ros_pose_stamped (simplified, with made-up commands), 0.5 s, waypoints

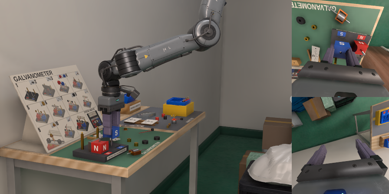R 392 -526 427, 0 0 -100, 0 100 0, 94. L 311 575 82, 0 0 -100, -1 100 0, 38. Base. Camera -482 1720 452, 49 -85 -18, -87 -50 1
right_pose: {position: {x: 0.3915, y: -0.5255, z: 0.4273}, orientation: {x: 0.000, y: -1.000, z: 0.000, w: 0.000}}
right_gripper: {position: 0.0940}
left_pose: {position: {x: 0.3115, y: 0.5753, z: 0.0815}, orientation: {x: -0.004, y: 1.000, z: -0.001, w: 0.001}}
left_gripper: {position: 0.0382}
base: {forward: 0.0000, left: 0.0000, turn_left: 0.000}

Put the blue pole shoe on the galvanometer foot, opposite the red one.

right_pose: {position: {x: 0.3921, y: -0.5253, z: 0.4278}, orientation: {x: 0.000, y: -1.000, z: 0.000, w: 0.001}}
left_pose: {position: {x: 0.3130, y: 0.5757, z: 0.0815}, orientation: {x: -0.001, y: 1.000, z: -0.001, w: 0.004}}
left_gripper: {position: 0.0282}
base: {forward: -0.0001, left: 0.0003, turn_left: 0.000}
